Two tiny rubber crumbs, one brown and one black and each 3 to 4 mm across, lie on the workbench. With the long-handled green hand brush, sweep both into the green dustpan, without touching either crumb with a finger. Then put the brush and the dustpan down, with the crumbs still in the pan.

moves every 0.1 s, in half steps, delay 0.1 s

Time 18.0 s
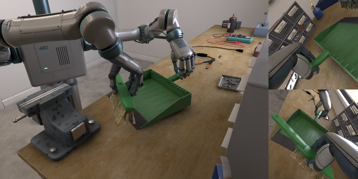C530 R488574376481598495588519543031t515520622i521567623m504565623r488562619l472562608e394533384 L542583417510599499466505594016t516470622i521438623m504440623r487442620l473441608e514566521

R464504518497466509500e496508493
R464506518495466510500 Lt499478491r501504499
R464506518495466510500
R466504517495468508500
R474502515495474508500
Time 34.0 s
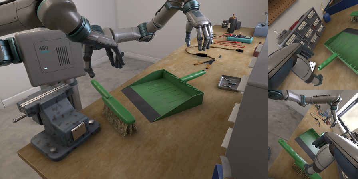C530 R474558382504600507574493567069t515505622i521590623m504590623r488591619l472590604e376531376 L559560436503600494466507594069t515495622i521410622m504410623r487410619l472410604e514564521

done
